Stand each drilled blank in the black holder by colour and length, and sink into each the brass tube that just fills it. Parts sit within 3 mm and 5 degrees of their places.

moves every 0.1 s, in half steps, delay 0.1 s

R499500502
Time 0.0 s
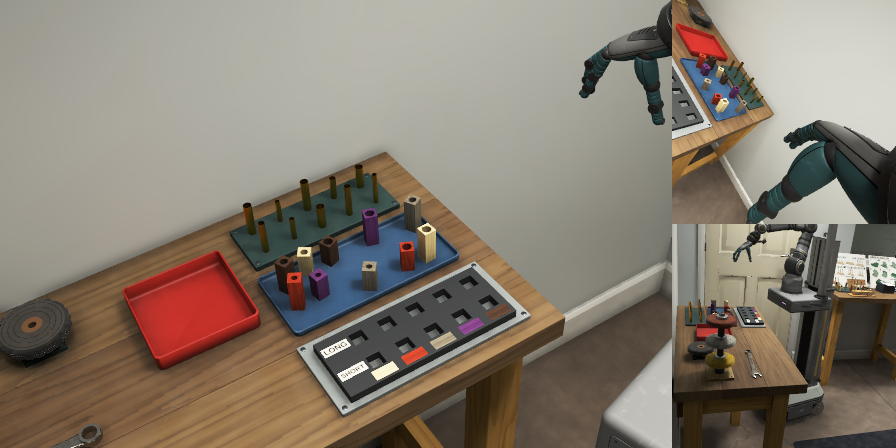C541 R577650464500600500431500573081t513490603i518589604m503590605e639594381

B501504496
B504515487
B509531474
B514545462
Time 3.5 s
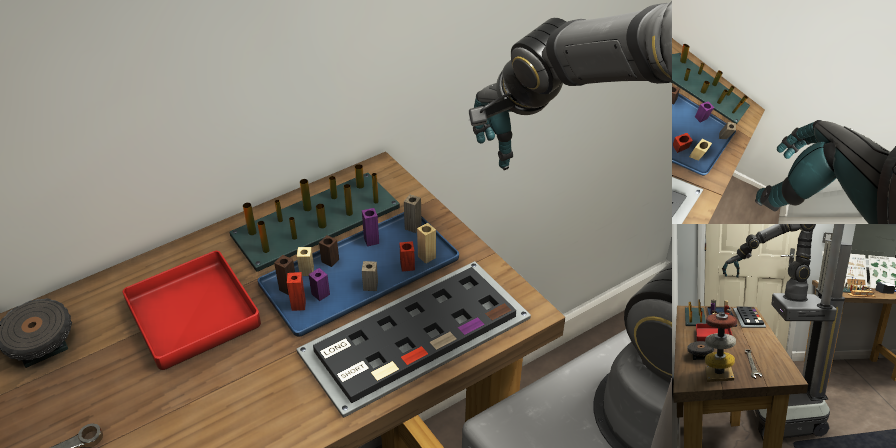C541 R537667468501600499481501598048t513506605i520567606m505566605e577586377

R411574548504576501500t500507500i500494499m500497499
R417572546502576501500t499500500i500499500m500499500
R424568543503574499500t500502500i500499500m500499500
R437564533502564501500t501510498i500496499m500496499
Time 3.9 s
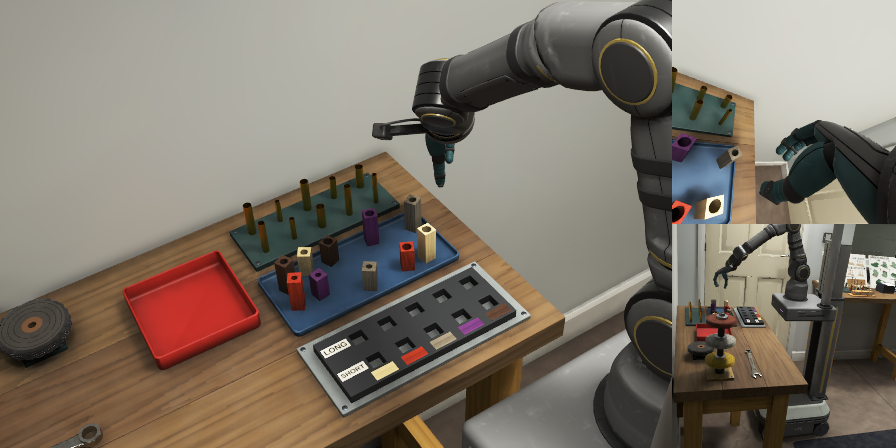C541 R521680476500600499526501597039t513512605i520563605m505564605e559590395

R453558526502552501500t500501500i501500500m500499500
R470548516502534501500t500501500i500501500
R485536509502518501500
R497524503
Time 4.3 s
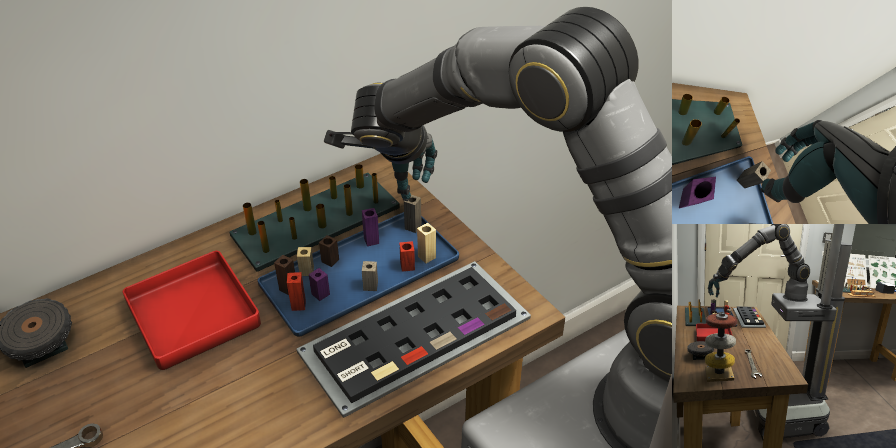C541 R513690480501600499553500585035t513515604i520562605m505562605e544599406

hold
hold
hold
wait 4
R504500501
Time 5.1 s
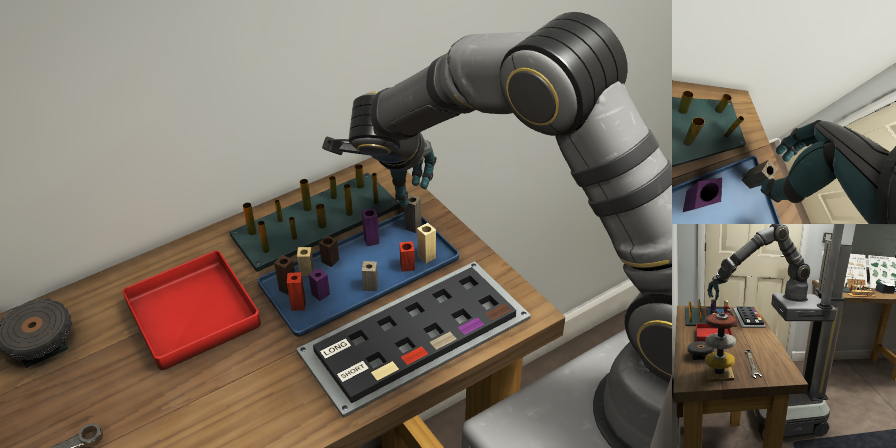C541 R513692480500600500554500584035t513515604i520563605m505563605e542601407

hold
hold
hold
R502510501t500501500i500499500m500499500
R502520501500498500500t500505500i500496500m500495500
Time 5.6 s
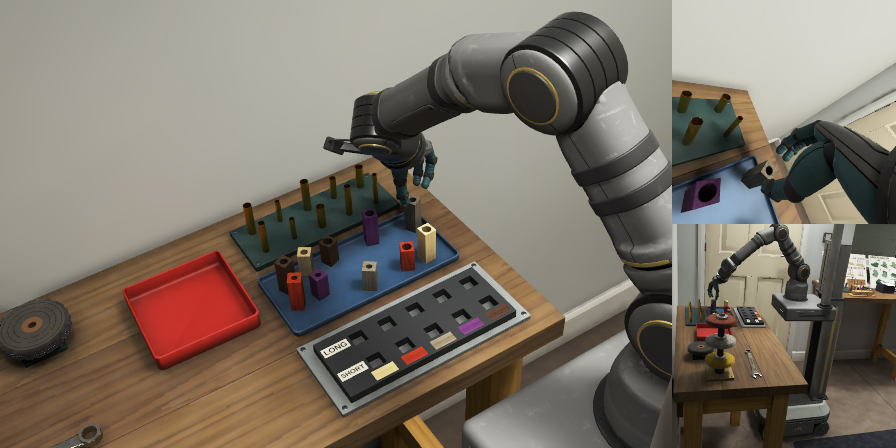C541 R513692480500600500554500584035t513515604i520563605m505563605e543601407

R502526501
R501522503t500505500i500495500m500495500
R502516501t500504500i500496500m500495500
Rt500504500i500496500m500495500
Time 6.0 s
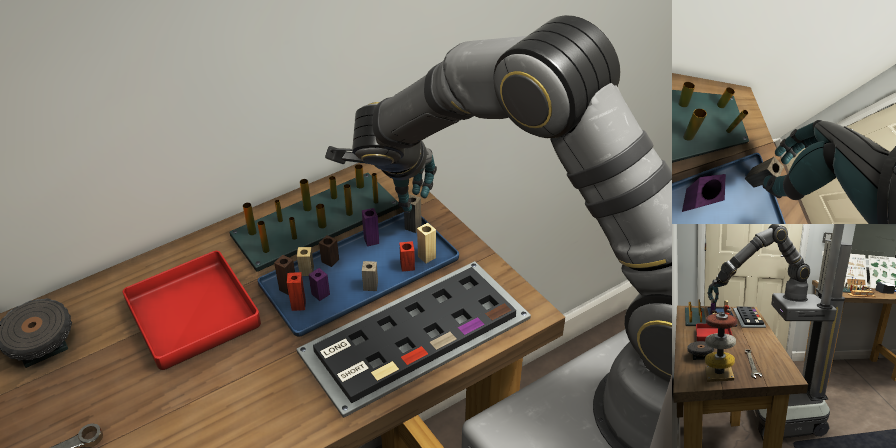C541 R513697481500600500553500585025t513520604i520558605m505557605e541602408

R500502500t500504500i500495500m500495500
Rt500504500i500495500m500495500
Rt500504500i500495500m500495500
Rt500499500i500495500m500500499
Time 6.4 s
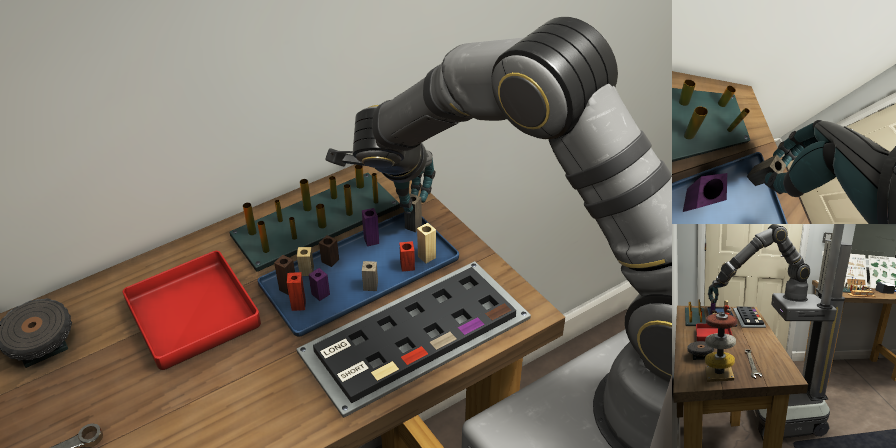C541 R513697481500600500553500585017t513523605i520553605m505552605e541603408

Rt500503499i500499499m500499499
Rt500509498i500498499m500497499
Rt501515496i499496498m500494498
R502498501t501515495i499495498m500493497
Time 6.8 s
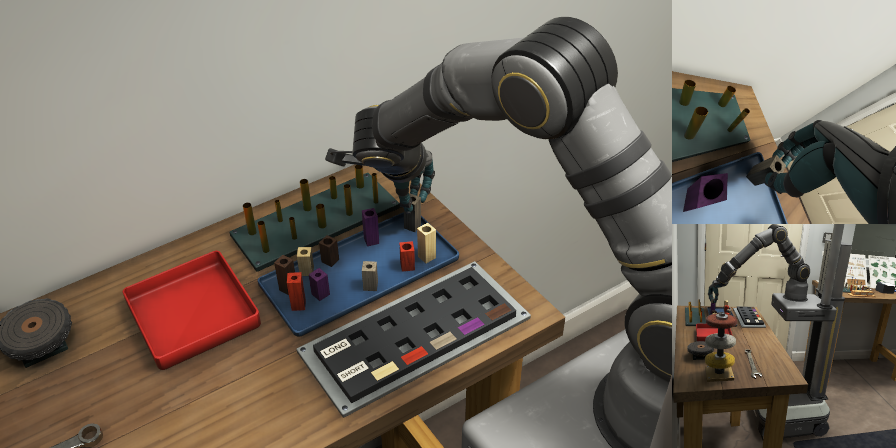C541 R513697481500600500553500585016t513524605i520552605m506552605e541603408

R502486501t501514496i499493498m499492497
R501468498
R500440485500504500500
R499418465500510500500
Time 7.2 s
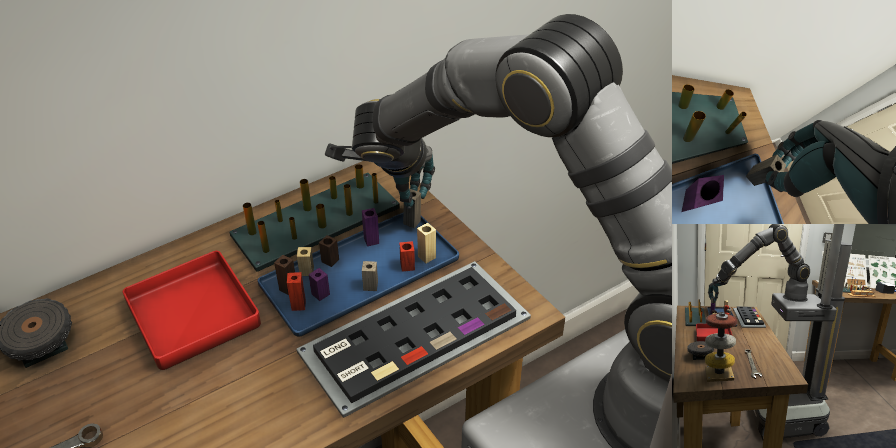C541 R513693480500600500554500584014t513525604i520552605m505551605e543601407

R496412429500522500500
R495426395500532500500
R493456368498540499500
R494484355498544499500
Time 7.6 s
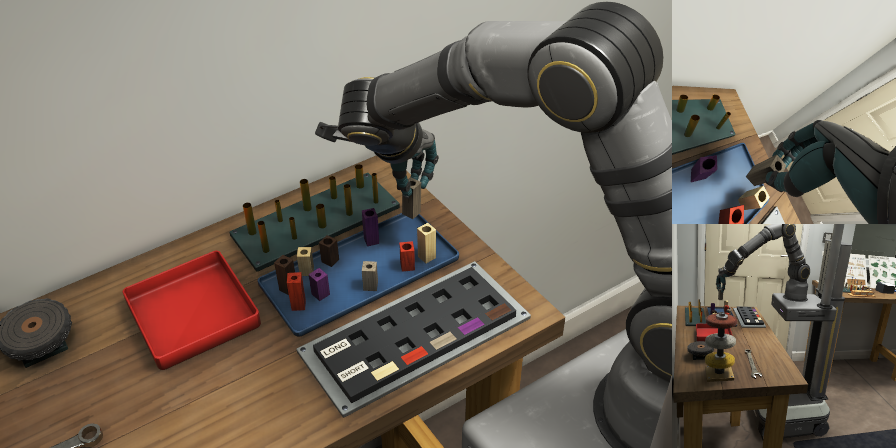C541 R512680467500600501564500576014t513525604i520552605m505551605e547595399

R495514358498544499500
R495534369499540497500
R497550395499532497500
R498556426498524499500
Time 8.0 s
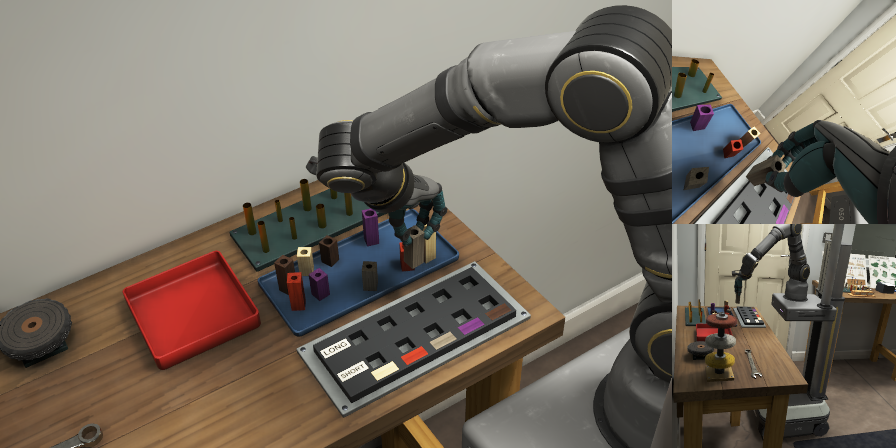C541 R511683440500600501583499556014t513525604i520552605m505551605e547592391

R499548459
R499536480498506499500
R500520496
R502510501
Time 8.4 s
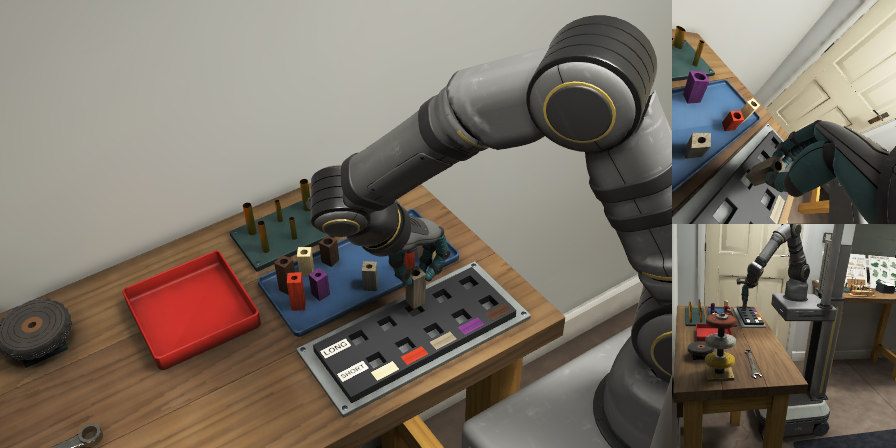C541 R511690435501600500586499551014t513525604i520552605m505551605e544594392

hold
hold
R502500501
hold
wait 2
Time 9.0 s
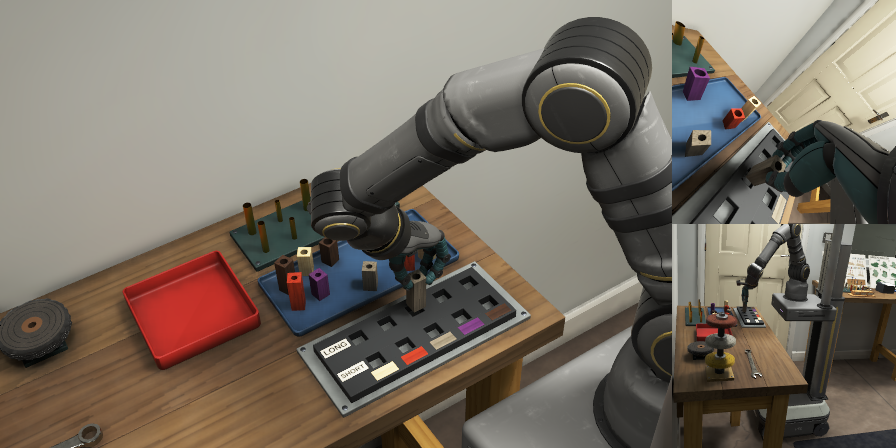C541 R511691435501600500586499551014t513525604i520552605m505551605e544594392

R501500503
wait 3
R497500501499500497500
R495502502497500497500
R495502502497500497500
R497502501
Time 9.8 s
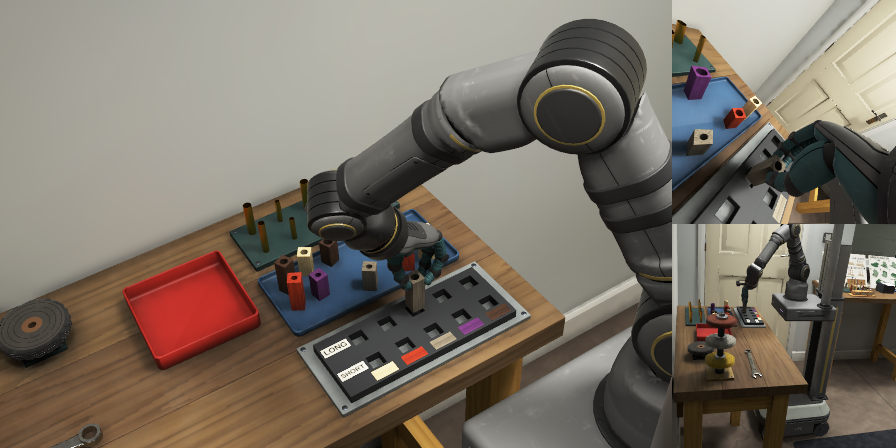C541 R510692435502600499586499551014t513525604i520552605m505551605e543595392

hold
hold
hold
hold
R501500503
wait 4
R502502501499502497500
R502506501
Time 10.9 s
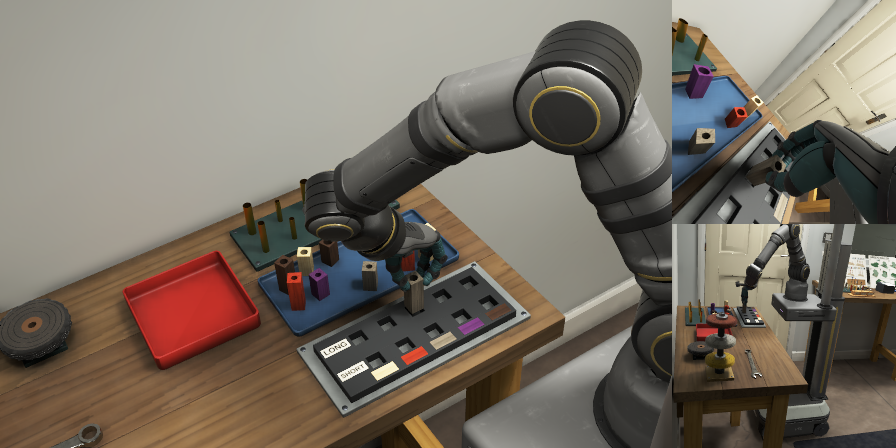C541 R510692435503600498586499551014t513525604i520552605m505551605e542595393

R502508501i499494498m500492496
R502506501
R502506501
R502506501
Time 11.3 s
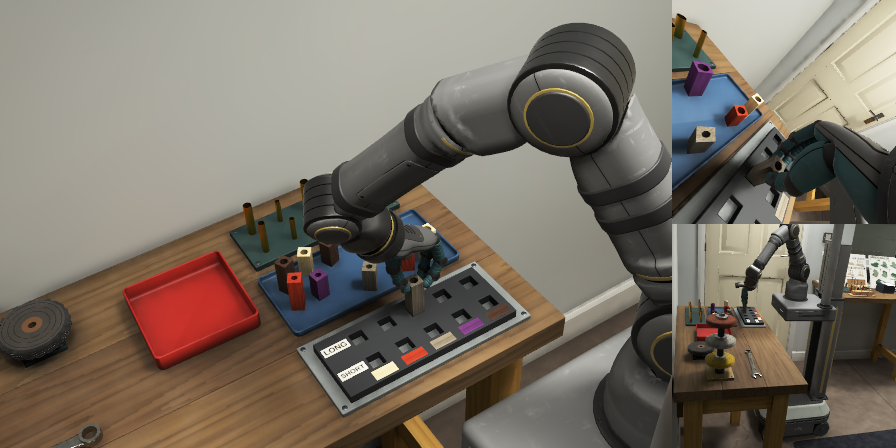C541 R510693435504600498586498550014t513524604i520552605m505551605e541596393

R501510503
R501512503
R499512502
R500512500
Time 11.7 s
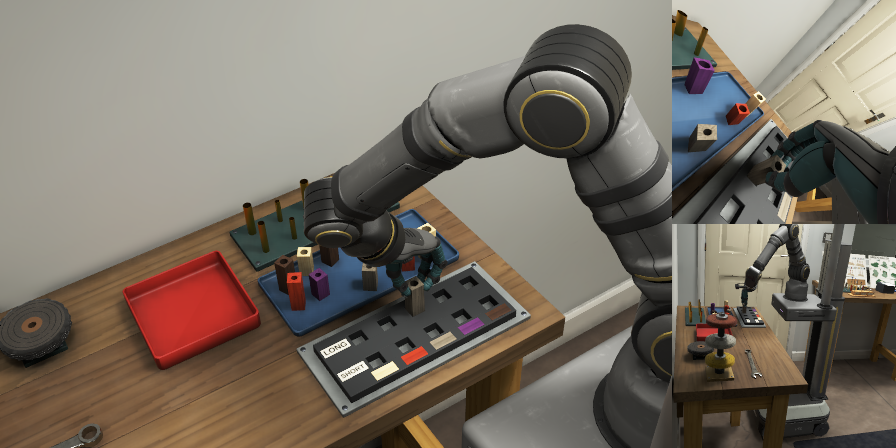C541 R510695435504600498586498550014t513524604i520551605m505551605e540597394

R502508501
R502506501
hold
hold
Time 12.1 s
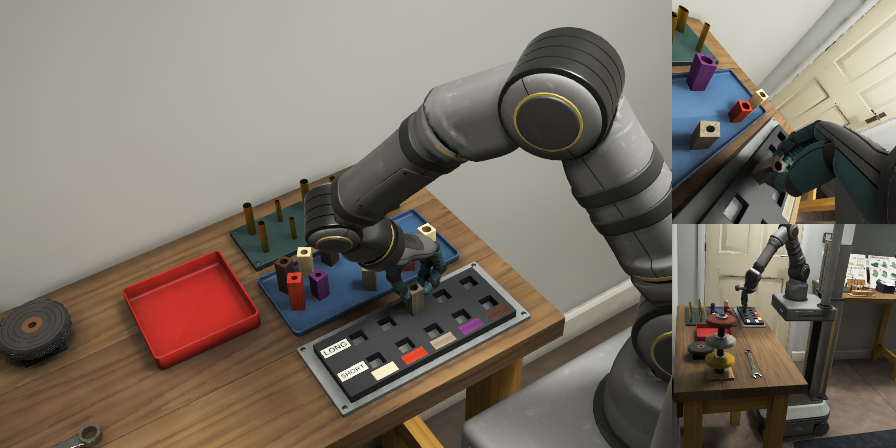C541 R510696435504600498586498550014t513524604i520551605m505551605e539597394

hold
R501498503t501507498i499497499m500496498
Rt500501500i500499500m500499500
R501496503t500499500i500501500m500501500
R502496501t500499500i500502500m500502500
